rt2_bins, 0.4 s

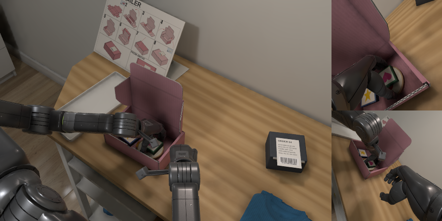R 409 -243 151, 13 11 -99, 73 66 17, 37, tips 15 21 124, 21 72 125, 4 73 126, -13 73 122, -27 75 109. L 488 -63 28, 0 0 -100, -100 -6 0, 88, tips 14 7 124, 21 -95 126, 4 -95 125, -13 -95 122, -28 -96 107. Base. Camera -38 -626 1047, 49 46 -74, 68 -73 -1

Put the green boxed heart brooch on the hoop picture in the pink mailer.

0 128 128 128 128 128 128 157 128 128 128 128 128 128 128 128 128 128 128 128 128 128 128 128 128 132 128 128 128 40 128 123 129 128 128 128 128 128 128 128 128 128 128 128 128 128 128 128
